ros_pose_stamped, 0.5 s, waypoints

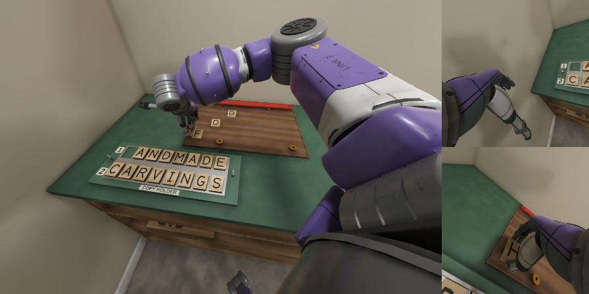R 573 -245 76, -2 -3 -100, 68 -73 1, 49, tips 15 14 124, 23 78 125, 7 78 125, -10 43 56. L 525 251 246, -1 0 -100, -100 0 1, 96, tips 15 12 123, 21 -106 124, 4 -106 125, -13 -107 122. Base. Head -40 47. Camera 153 -51 445, 52 -44 -73, -64 -76 0
right_pose: {position: {x: 0.5728, y: -0.2448, z: 0.0761}, orientation: {x: 0.930, y: 0.366, z: -0.013, w: 0.011}}
right_gripper: {position: 0.0487}
right_thumb: {thumb_x: 0.0151, thumb_y: 0.0142, thumb_z: 0.1244}
right_index: {index_x: 0.0235, index_y: 0.0777, index_z: 0.1253}
right_middle: {middle_x: 0.0065, middle_y: 0.0781, middle_z: 0.1254}
right_ring: {ring_x: -0.0099, ring_y: 0.0427, ring_z: 0.0559}
left_pose: {position: {x: 0.5250, y: 0.2510, z: 0.2456}, orientation: {x: 0.707, y: -0.707, z: -0.003, w: 0.001}}
left_gripper: {position: 0.0960}
left_thumb: {thumb_x: 0.0150, thumb_y: 0.0120, thumb_z: 0.1231}
left_index: {index_x: 0.0211, index_y: -0.1057, index_z: 0.1242}
left_middle: {middle_x: 0.0040, middle_y: -0.1062, middle_z: 0.1253}
left_ring: {ring_x: -0.0126, ring_y: -0.1069, ring_z: 0.1215}
base: {forward: 0.0000, left: 0.0000, turn_left: 0.000}
head: {pan: -0.700, tilt: 0.823}

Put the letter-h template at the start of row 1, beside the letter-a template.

right_pose: {position: {x: 0.6411, y: -0.0626, z: 0.0708}, orientation: {x: 0.935, y: 0.353, z: -0.015, w: 0.015}}
right_gripper: {position: 0.0342}
right_thumb: {thumb_x: 0.0161, thumb_y: 0.0354, thumb_z: 0.1212}
right_index: {index_x: 0.0225, index_y: 0.0675, index_z: 0.1236}
right_middle: {middle_x: 0.0063, middle_y: 0.0678, middle_z: 0.1231}
right_ring: {ring_x: -0.0099, ring_y: 0.0428, ring_z: 0.0558}
left_pose: {position: {x: 0.5252, y: 0.2511, z: 0.2471}, orientation: {x: 0.707, y: -0.707, z: -0.001, w: 0.001}}
base: {forward: 0.0001, left: 0.0001, turn_left: 0.000}
